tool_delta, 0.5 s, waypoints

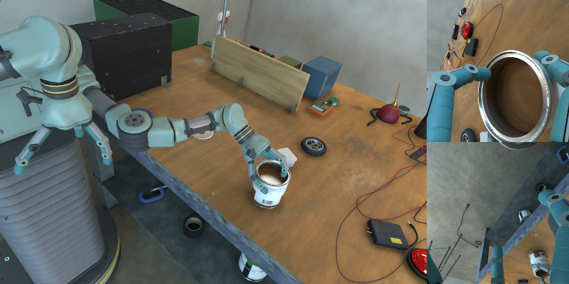R -249 444 459, 0 100 0, 68 0 73, 142, tips 0 -111 127, 59 34 149, -59 34 149. L 270 607 589, 70 50 -51, -71 42 -56, 79, tips 0 62 147, 17 -10 141, -47 -39 147. Camera 722, 7 64 76, 99 -11 0

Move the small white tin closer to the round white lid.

R501500500500500500491t500499499i489494499m511494499 L502498497501500501516t500499501i530483506m498516501
